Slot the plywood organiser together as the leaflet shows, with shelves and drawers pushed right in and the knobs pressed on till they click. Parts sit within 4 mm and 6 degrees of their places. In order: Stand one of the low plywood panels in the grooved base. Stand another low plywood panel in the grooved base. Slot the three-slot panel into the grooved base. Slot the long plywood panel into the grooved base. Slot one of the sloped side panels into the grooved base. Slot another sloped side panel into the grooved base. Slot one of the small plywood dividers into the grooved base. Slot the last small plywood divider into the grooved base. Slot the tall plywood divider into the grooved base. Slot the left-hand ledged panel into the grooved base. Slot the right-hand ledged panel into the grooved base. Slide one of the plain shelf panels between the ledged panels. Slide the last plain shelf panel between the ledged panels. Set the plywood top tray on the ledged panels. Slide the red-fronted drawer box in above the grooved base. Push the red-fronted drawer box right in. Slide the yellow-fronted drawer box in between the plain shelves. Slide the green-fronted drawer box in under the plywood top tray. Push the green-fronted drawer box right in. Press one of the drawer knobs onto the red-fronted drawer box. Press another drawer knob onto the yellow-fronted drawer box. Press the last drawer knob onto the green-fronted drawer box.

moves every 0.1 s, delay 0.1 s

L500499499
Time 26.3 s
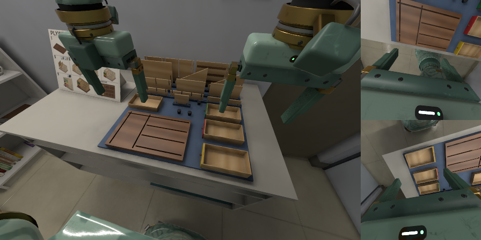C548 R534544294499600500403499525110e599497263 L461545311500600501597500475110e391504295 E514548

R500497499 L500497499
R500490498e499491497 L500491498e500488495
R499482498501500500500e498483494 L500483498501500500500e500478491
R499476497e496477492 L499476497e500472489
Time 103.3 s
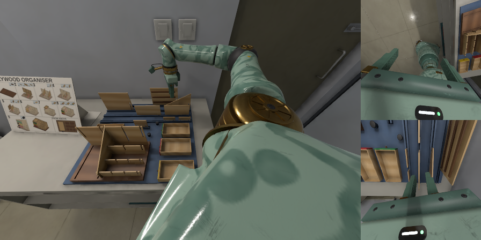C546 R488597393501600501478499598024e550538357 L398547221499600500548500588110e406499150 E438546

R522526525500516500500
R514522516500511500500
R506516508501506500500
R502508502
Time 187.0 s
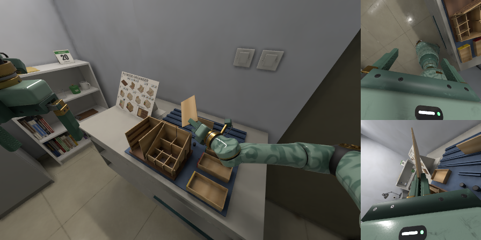C537 R509584358452509587564572527003e606569295 L423550296500600501597500524110e377502241 E486538

hold
R498500498500501501500
hold
hold
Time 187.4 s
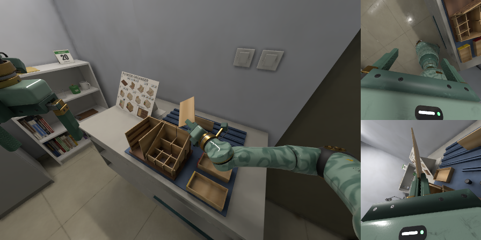C537 R506585357456507589561576524003e601573297 L423550296500600501597500524110e377502241 E486538

R500499500
B500506504
B501516511
B502528519
B502539526
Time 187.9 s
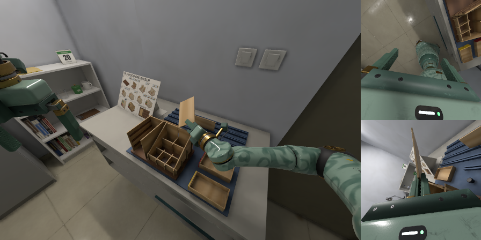C538 R506585357456507589561576524003e598573297 L423549296499600500597501524110e374502240 E486538

B502547531
B502553535
B502557538
B502558539
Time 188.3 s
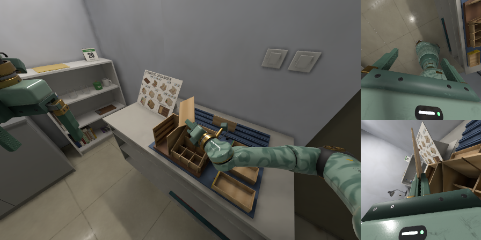C537 R506585357456507589561575524003e601573297 L423550296500600501597500524110e376502241 E486538

B502556538
B502552535
B502546530
B502537524
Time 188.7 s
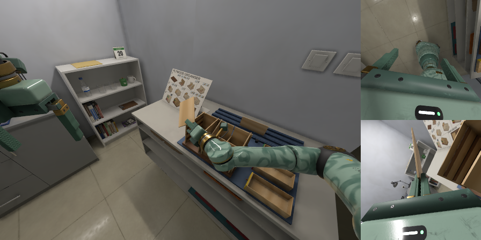C537 R506585357456507589561575524003e602573297 L424550296500600501597500524110e377502241 E486538

B502526517
B501514509
hold
hold
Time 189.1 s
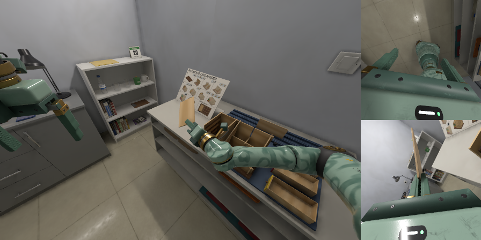C537 R506585357456507589561575524003e602573297 L424550296500600501597500524110e377502241 E486538

hold
hold
hold
hold
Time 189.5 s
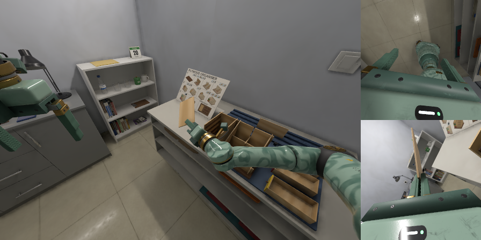C537 R506585357456507589561575524003e601573297 L423550296500600501597500524110e377502241 E486538

hold
E490499
E466496
E432491
